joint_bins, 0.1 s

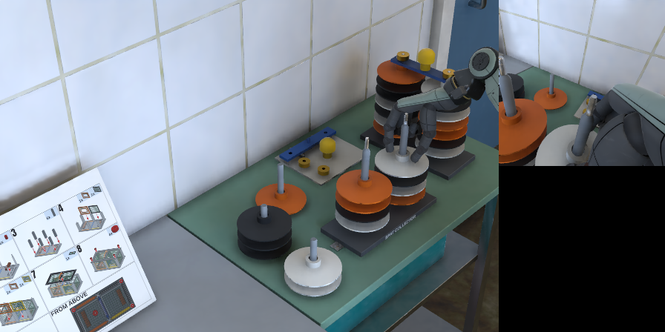R joints 15 -4 109 38 -83 -22, 498 56 154, -13 39 -91, 95 32 0, 27, tips 20 25 149, 20 87 150, 8 53 86, -13 48 78. Torso joints 794. Base. Camera -613 1113 1213, 70 -41 -59, -53 -85 -3

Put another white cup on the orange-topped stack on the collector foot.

129 131 134 129 119 134 56 128 128 128 128 128 128 128 128 128 128 128 128 128 128 128 128
